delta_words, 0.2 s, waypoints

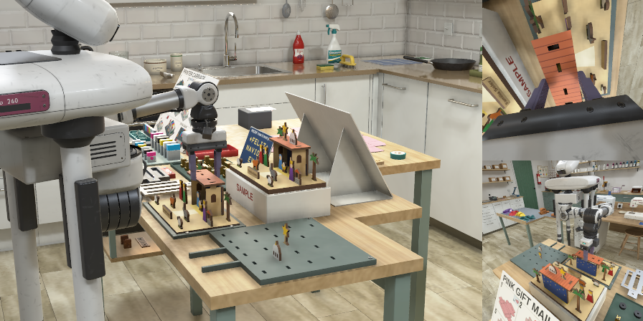R -103 519 1879, 0 100 0, -93 0 -37, 57. Base. Camera 1483, 0 25 97, 100 1 0

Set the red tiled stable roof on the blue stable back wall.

R down 6 close 10 B500500500
